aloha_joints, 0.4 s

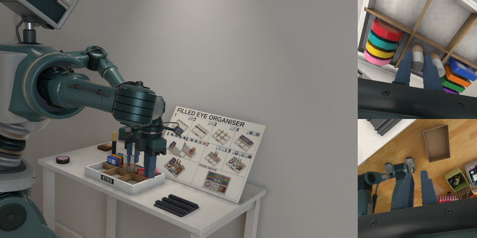R joints 106 81 -119 136 -98 79 58, 298 -302 160, 0 0 -100, -5 -100 0, 13. L joints 97 11 -122 96 -85 59 -66, 416 23 84, 0 0 -100, -55 84 0, 19. Torso joints 404. Base. Camera -296 -1292 604, 56 80 -23, 83 -56 7
[1.697, 0.200, -2.135, 1.672, -1.490, 1.024, -1.149, 0.17, 1.850, 1.420, -2.078, 2.379, -1.707, 1.378, 1.011, 0.12, 0.404, 0.000, 0.000, 0.000]

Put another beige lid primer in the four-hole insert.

[1.694, 0.187, -2.158, 1.663, -1.489, 1.000, -1.148, 0.13, 1.852, 1.420, -2.077, 2.380, -1.704, 1.381, 1.010, 0.12, 0.403, 0.000, 0.000, 0.000]
